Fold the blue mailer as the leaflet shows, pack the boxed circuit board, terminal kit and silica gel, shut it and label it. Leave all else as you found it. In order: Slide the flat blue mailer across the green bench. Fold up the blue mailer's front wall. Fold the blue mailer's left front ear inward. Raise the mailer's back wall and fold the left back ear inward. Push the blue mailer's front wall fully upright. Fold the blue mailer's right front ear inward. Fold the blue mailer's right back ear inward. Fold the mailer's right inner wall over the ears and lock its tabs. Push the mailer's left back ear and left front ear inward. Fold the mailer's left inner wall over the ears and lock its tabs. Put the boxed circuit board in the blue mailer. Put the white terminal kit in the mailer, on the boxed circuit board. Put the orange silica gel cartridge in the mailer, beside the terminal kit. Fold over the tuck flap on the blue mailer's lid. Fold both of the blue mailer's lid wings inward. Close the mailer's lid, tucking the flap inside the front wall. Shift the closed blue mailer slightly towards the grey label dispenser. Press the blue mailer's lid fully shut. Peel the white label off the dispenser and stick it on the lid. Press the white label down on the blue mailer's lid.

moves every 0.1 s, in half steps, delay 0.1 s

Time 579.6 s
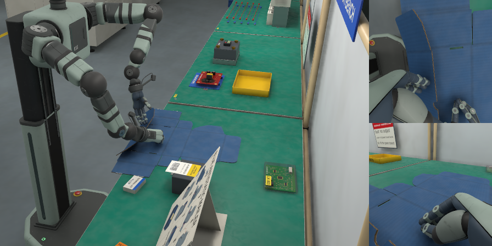C528 R474732642504566575600498497000t511537602i519542606m503542605r491537598e426644579 L462712660549544425525410464080t512510603i515414605m503410605r490410602e466618726

L425484513487500490500i505503501
L406500521482502487500i503500500
L430506522487500490500i502498499
L469502514i500496499
Li499496499
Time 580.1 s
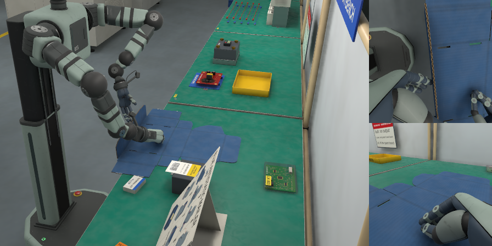C528 R474732642503566575600499497000t511537602i519542606m503542605r491536598e426644579 L446710664552532421517405473080t512510603i521415605m503410605r490410602e466627730

Li498496499
Li498497499
hold
hold
L498502499i499500500
